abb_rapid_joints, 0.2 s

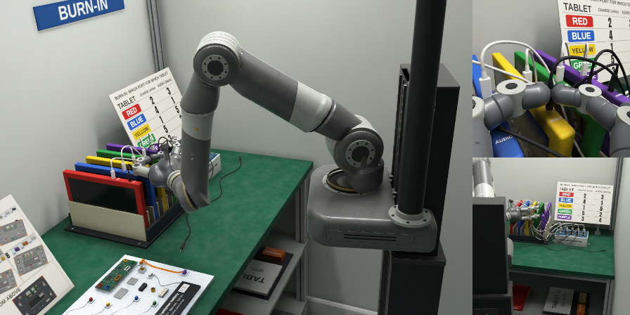R joints -13 48 -11 123 81 -96 116, 669 -179 233, 70 -71 4, -71 -70 3, 0, tips 0 -13 158, 30 95 176, 0 10 161, -30 95 176. Torso joints 784. Base. Camera 108 1139 854, 19 -89 -41, -98 -19 -6
MoveAbsJ [-13.1,48.3,-11.3,123.0,80.8,-96.1,115.7], vmax, fine, tool0;
g_MoveTo 0.2;
Set_thumb [0.0,-13.2,158.3];
Set_index [30.3,94.6,176.4];
Set_middle [0.0,10.3,160.9];
Set_ring [-30.3,95.0,176.5];
Set_torso [783.9];
Set_base [0.0,0.0,0.0];

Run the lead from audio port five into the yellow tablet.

MoveAbsJ [-13.1,49.6,-11.3,122.5,81.0,-96.1,116.2], vmax, fine, tool0;
g_MoveTo 0.0;
Set_thumb [0.0,3.3,146.7];
Set_index [30.3,94.5,176.5];
Set_middle [0.0,-16.1,142.1];
Set_ring [-30.3,95.3,176.0];
Set_base [0.1,-0.1,0.0];
